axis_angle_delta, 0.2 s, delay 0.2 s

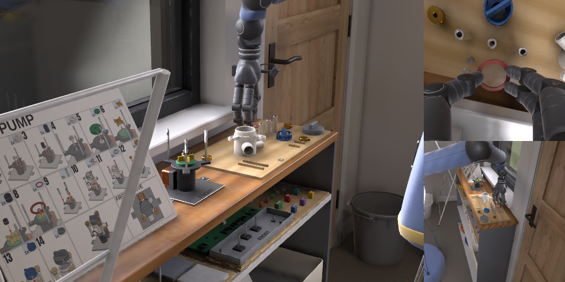R 735 -214 917, 0 -1 -100, -24 97 -1, 35, tips 0 -29 176, 15 28 178, -15 29 178. Camera -175 1274 1427, 54 -78 -32, -82 -57 0

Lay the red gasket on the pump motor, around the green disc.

position: -0.4 2.0 5.1; gripper: 2.0; thumb: 0.0 0.4 -0.1; index: 0.0 -0.3 -0.1; middle: 0.0 -0.3 -0.1
